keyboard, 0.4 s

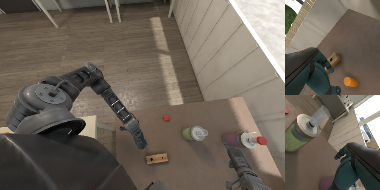R 489 703 -93, 34 94 1, 2 -1 100, 72, tips 15 -12 123, 15 106 123, 7 43 74, -10 41 66. L 3 828 -27, 29 96 7, -23 0 97, 24, tips 15 -20 124, 15 -75 126, 6 -43 74, -10 -40 66. Base. Head 52 69. Camera 921, 0 93 36, 100 0 0

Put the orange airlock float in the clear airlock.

L> a2 f6
